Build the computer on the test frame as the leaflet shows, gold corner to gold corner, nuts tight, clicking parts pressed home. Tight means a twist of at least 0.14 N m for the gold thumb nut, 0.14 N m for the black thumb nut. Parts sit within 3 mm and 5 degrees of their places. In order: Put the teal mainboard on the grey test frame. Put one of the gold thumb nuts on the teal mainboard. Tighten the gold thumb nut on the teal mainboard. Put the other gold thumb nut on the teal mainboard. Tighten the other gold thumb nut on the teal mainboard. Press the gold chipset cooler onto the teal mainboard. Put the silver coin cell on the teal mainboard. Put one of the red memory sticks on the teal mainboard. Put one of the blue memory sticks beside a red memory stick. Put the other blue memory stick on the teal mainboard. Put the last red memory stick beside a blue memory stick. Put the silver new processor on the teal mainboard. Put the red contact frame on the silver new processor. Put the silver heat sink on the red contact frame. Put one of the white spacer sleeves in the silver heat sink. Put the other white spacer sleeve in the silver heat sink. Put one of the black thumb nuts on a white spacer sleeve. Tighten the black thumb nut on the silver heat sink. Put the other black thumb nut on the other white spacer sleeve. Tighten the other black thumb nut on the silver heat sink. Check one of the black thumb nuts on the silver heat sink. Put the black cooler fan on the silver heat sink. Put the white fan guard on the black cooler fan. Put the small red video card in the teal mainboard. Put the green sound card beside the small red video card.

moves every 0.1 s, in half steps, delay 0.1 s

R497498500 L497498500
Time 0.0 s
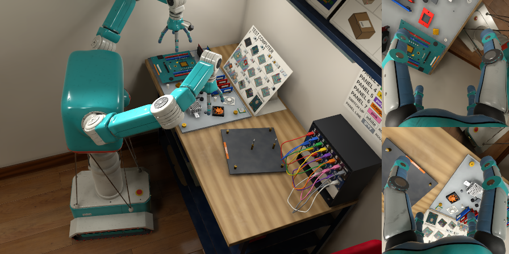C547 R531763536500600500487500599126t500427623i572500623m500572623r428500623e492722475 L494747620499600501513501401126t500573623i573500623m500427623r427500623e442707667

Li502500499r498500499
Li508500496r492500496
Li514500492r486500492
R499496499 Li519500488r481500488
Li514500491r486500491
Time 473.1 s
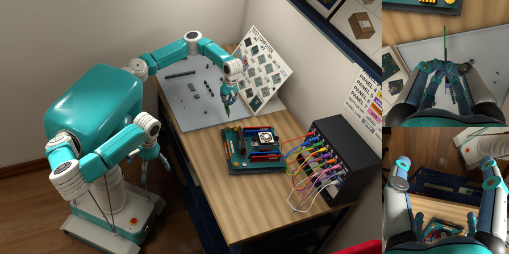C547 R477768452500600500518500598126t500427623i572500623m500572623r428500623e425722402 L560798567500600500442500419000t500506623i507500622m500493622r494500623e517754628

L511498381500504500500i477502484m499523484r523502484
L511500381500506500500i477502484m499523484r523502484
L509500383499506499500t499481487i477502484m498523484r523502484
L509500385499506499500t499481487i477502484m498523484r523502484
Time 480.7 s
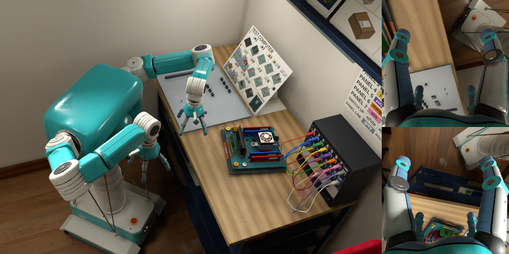C547 R477768452500600500518500598126t500427623i572500623m500572623r428500623e425722402 L517780516499600501436500423126t500573623i573500623m500427623r427500623e527742585

hold
hold
hold
hold
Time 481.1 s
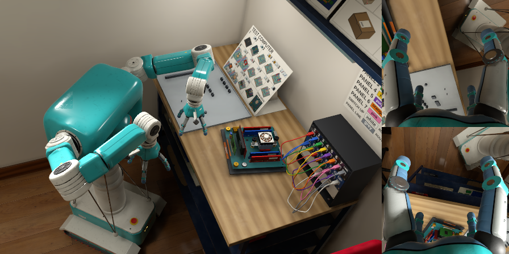C547 R477768452500600500518500598126t500427623i572500623m500572623r428500623e425722402 L517780516499600501436500423126t500573623i573500623m500427623r427500623e527742585

done
